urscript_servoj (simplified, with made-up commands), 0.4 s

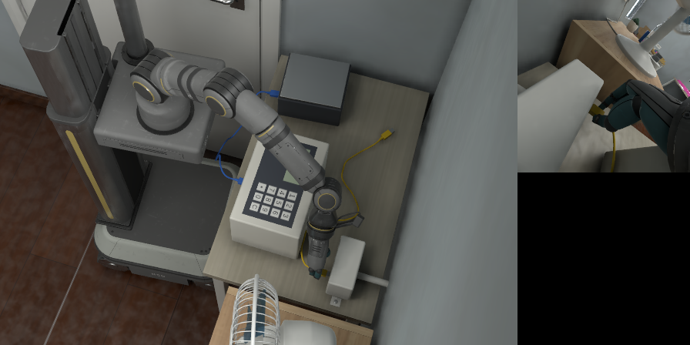R joints 24 50 -3 72 135 -49 -76, 529 -334 57, 11 -5 -99, -15 -99 3, 3, tips 12 28 104, 13 50 105, 6 37 53. Torso joints 515. Base. Camera 513 -894 1742, -10 42 -90, 98 22 0
servoj([0.4131, 0.8782, -0.0576, 1.2616, 2.3492, -0.8510, -1.3308])
rq_move(245)
set_thumb([0.012, 0.028, 0.104])
set_index([0.013, 0.050, 0.105])
set_middle([0.006, 0.037, 0.053])
set_torso([0.515])
set_base([0.000, 0.000, 0.0000])

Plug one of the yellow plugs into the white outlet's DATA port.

servoj([0.4095, 0.8879, -0.0559, 1.2474, 2.3493, -0.8346, -1.3099])
rq_move(255)
set_thumb([0.020, 0.069, 0.076])
set_index([0.023, 0.010, 0.075])
set_middle([0.006, 0.037, 0.052])
set_base([0.000, 0.000, -0.0002])
